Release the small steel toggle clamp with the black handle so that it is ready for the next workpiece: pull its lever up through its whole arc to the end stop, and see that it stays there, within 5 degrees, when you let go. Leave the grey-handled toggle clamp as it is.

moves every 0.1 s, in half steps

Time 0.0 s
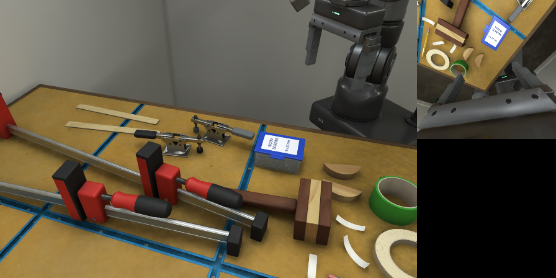C538 R556566386500600499457501590110e616495467

R500500500500500500460
R487500504500502500460
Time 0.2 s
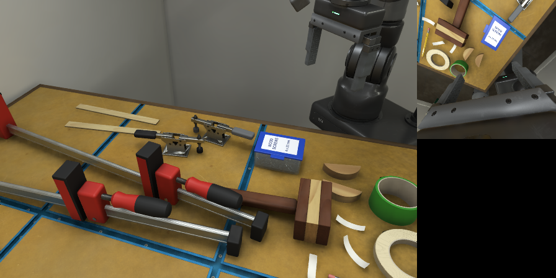C538 R556566386500600499457501590110e616495467

R465502508500506498460
R438504515501510496500
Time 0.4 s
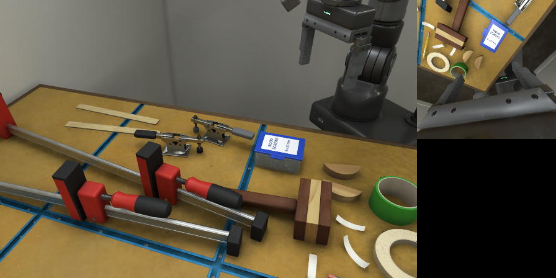C538 R553566387500600499459501591110e615495466

R418504518501514496500
R403506523501518494460
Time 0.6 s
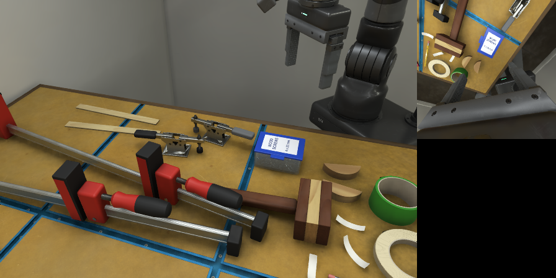C538 R543567389503600500464501593091e611496463

R395508526501518494460
R389512527501518494468
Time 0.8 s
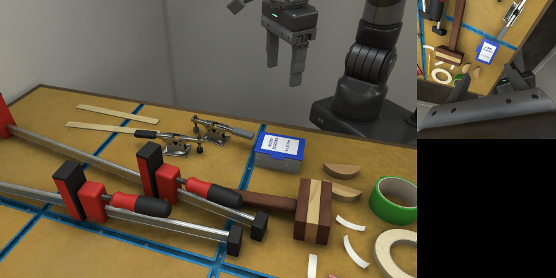C538 R531568392505600500471502596073e605497459

R387510528499520496500
R387512526501520494500
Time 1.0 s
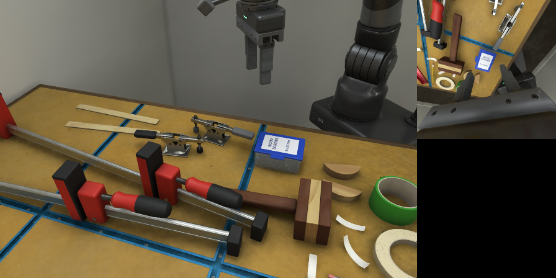C538 R523569394507600500476502597060e599499455

R389514527501520494500
R389518525501518494500
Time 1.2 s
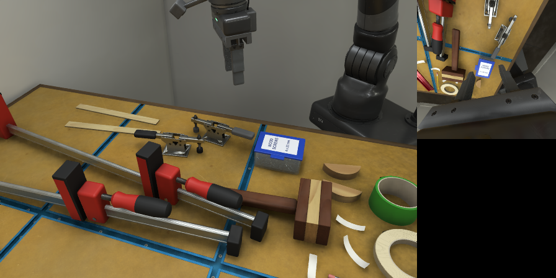C538 R508571398510600499485502599055e590503451

R389518527501520496500
R389524525501520496500
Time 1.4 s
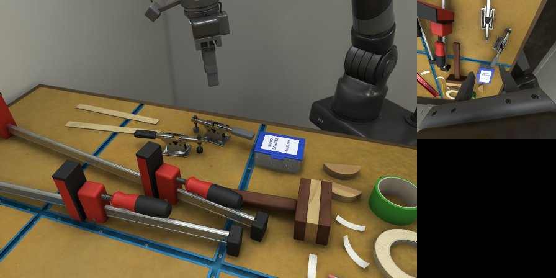C538 R497573400512599499491502600055e582507448

R389526527501520496500
R391530525501518494500
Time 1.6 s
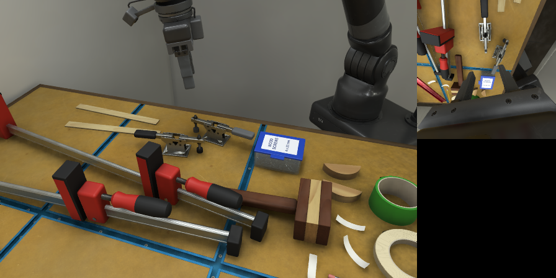C538 R485576403514599499498501600055e572513445

R393532525501518494500
R395540524499520494500
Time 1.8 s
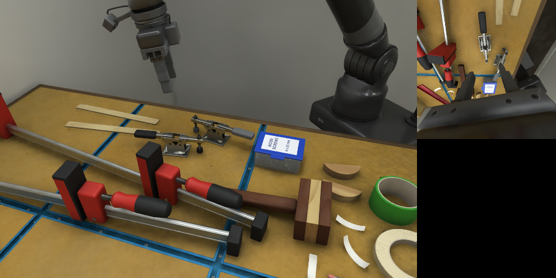C538 R477578405516599499503501600055e561521443

R397548526499520496500
R408556522501518496500
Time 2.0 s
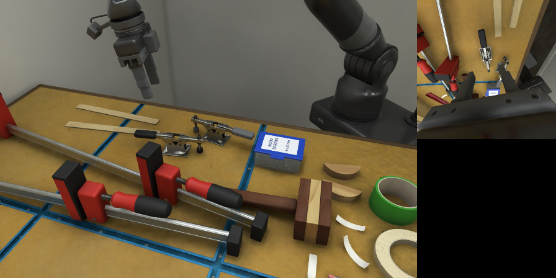C538 R464584408518598497512501599055e551530442

R424558517501516496500
R445554512499514496500
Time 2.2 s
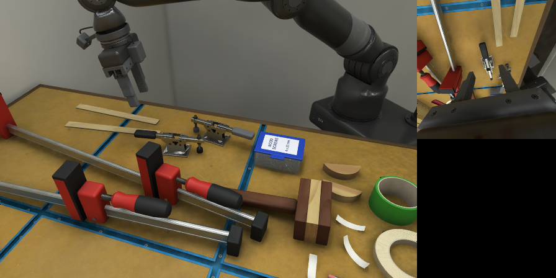C538 R458589409519598497516500599055e542540442

R463546508500510498500
R480530503500506498500
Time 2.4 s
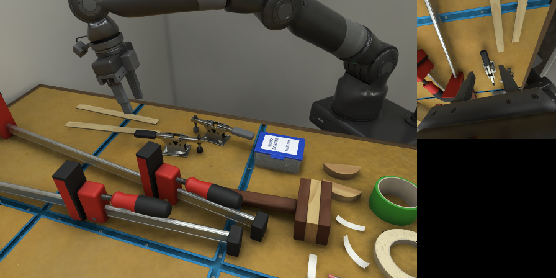C538 R454595410520598496520500598055e538547443

R492514501
hold
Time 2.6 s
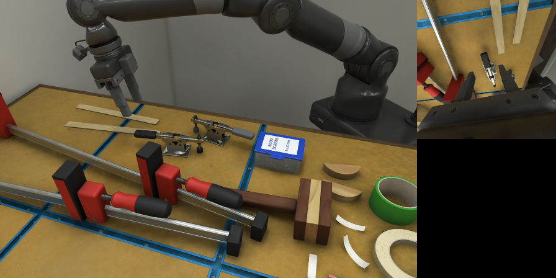C538 R453596410521598495521500598055e536549443

hold
R500504500
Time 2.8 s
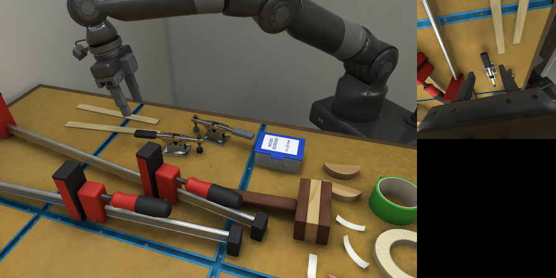C538 R453596410521598495521500598055e537549443

R504526497499500496500
R507552495499498492500
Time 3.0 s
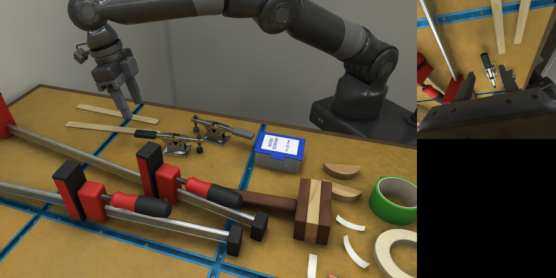C538 R454599410522597495521500598055e536549443

R511572494498498488500
R513576496498498486500
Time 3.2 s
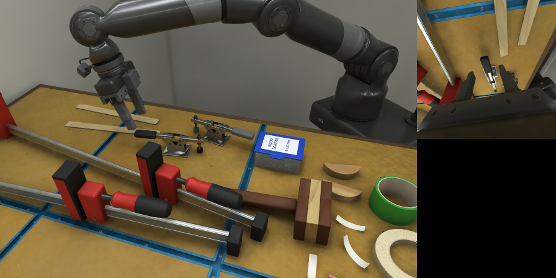C538 R455607409526596495520500598055e536551443

R511572496498498488500
R510558496498500490460
